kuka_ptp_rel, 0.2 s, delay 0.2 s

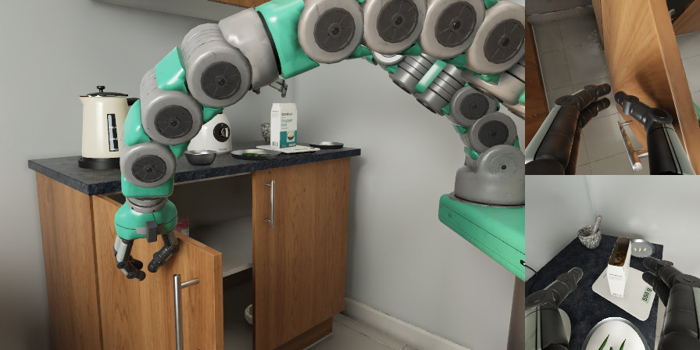R joints 14 18 6 9 109 -29 2, 594 -765 614, -32 -84 -44, -93 37 -2, 86, tips 0 -52 145, 12 51 147, -12 51 147. L joints -21 20 20 12 10 21 9, 799 127 302, 18 -43 -88, -89 -46 4, 5, tips 0 12 145, 12 -10 147, -12 -10 147. Camera 586 780 578, 2 -98 -18, -100 -2 0

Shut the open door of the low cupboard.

R: GRIP(86.5)
L: PTP_REL {A1 0.65, A2 -1.75, A3 -0.78, A4 3.33, A5 -1.32, A6 -3.20, A7 2.76}
L: GRIP(4.9)
